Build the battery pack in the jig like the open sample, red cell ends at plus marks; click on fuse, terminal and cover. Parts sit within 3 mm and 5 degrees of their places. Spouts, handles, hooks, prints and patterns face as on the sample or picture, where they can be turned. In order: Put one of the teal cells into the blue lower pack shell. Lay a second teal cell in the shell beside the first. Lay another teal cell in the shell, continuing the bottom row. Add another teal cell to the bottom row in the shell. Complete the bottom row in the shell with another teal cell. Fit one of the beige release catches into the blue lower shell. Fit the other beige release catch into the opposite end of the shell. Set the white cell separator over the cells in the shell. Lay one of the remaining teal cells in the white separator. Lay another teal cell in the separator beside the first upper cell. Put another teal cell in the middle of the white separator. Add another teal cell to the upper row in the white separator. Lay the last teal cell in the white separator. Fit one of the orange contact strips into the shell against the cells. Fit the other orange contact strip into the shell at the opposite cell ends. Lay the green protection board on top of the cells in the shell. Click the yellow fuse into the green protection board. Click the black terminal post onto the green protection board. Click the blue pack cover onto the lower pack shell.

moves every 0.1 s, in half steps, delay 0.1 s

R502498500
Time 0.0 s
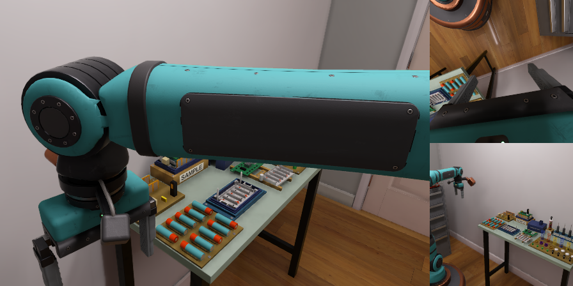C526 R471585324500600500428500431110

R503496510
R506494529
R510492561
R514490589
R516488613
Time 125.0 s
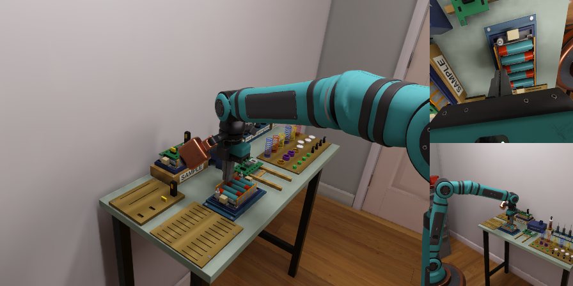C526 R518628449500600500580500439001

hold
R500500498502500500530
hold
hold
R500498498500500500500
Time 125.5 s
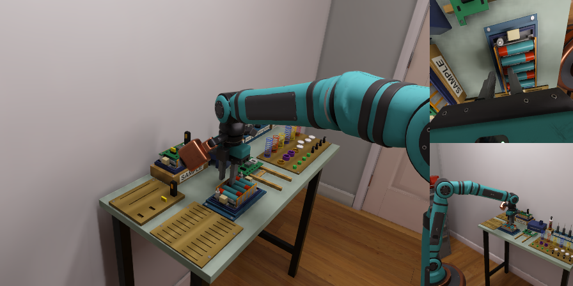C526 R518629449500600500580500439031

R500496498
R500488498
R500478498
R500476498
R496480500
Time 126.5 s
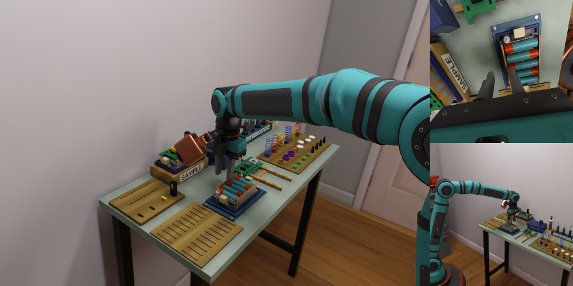C526 R515626452500600500580500439031

R496518500
R498522498
R500524498
R500528498
R500530496
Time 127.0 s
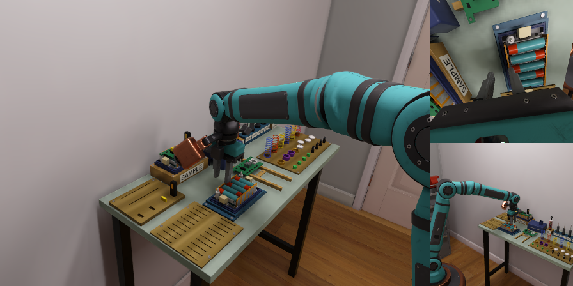C526 R515629452500600500580500439031

R500532496
hold
hold
R500514498
R500494498
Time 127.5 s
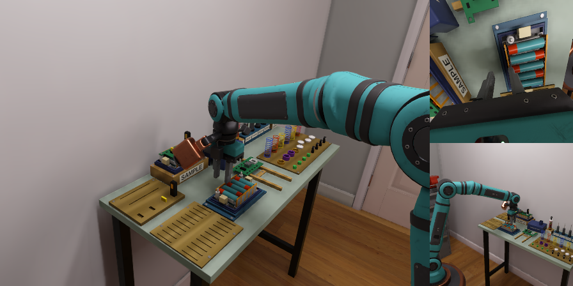C526 R515629452501600500580499439031

R502462500
R508430507
R526422532
R546444561
R562482587
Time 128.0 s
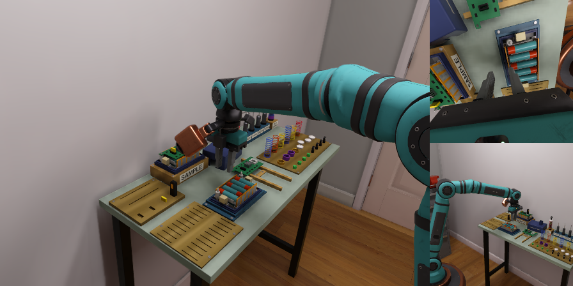C526 R518619457500600500580500439031

R565510595500502500500
R567528593
R566536591
R564540587
R558542580
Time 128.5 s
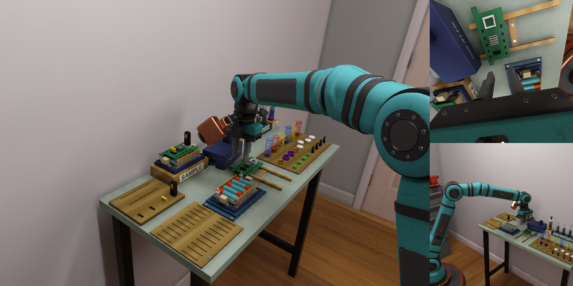C526 R532624477500600500579500439031

R546538563
R533534545
R516520523
R507508509
hold
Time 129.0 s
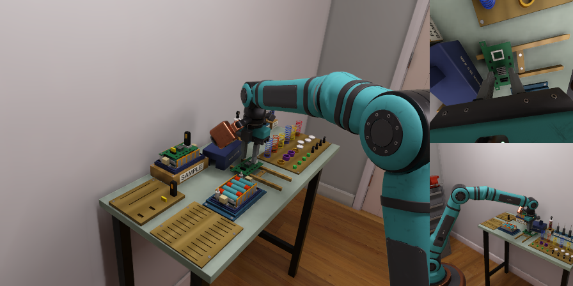C526 R539631487500600500579500439031

hold
hold
R500510498
R500520498
R500528498
R500522498
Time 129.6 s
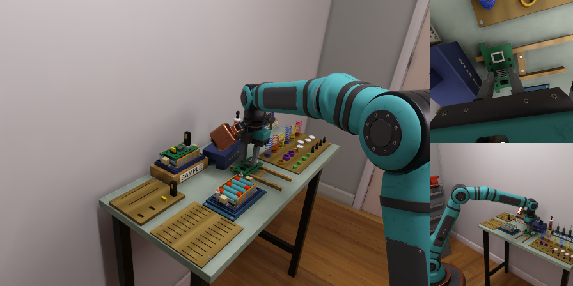C526 R539634487500600500579500439031

R500514496
hold
hold
hold
R500496498500502500486
hold
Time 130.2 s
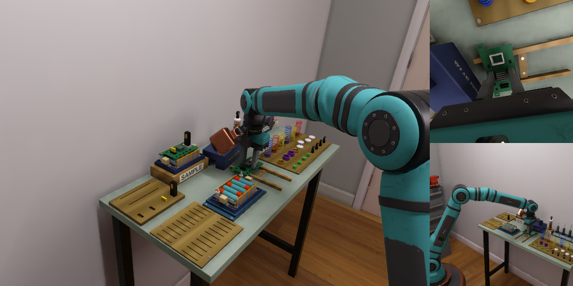C526 R539636487500600500579500439031

hold
hold
R498494498
R498476496500498500497
R497454492
R494426473
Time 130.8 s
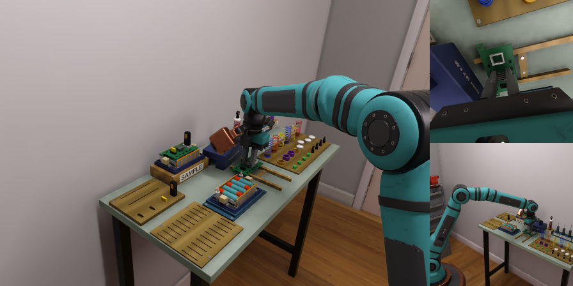C526 R539635487500600500579500438019

R486408449
R476416418
R468438391
R463470375
R461490369
